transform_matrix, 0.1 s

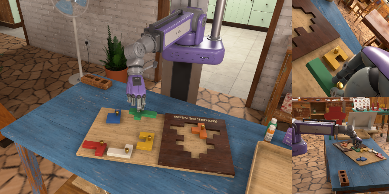R 600 -166 91, 0 0 -100, 96 27 0, 6, tips 15 35 122, 23 54 121, 6 59 123, -8 29 69, -17 30 60. Camera 1398 -34 661, -83 -11 -54, -15 99 3
matrix: -0.270 0.963 -0.001 0.600 0.963 0.270 0.003 -0.166 0.003 0.000 -1.000 0.091; gripper: 0.006; thumb: 0.015 0.035 0.122; index: 0.023 0.054 0.121; middle: 0.006 0.059 0.123; ring: -0.008 0.029 0.069; little: -0.017 0.030 0.060

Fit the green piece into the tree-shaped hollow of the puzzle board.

matrix: -0.270 0.963 -0.001 0.600 0.963 0.270 0.004 -0.166 0.004 0.000 -1.000 0.091; gripper: 0.000; thumb: 0.015 0.041 0.120; index: 0.023 0.052 0.120; middle: 0.006 0.055 0.121; ring: -0.008 0.028 0.067; little: -0.016 0.030 0.062
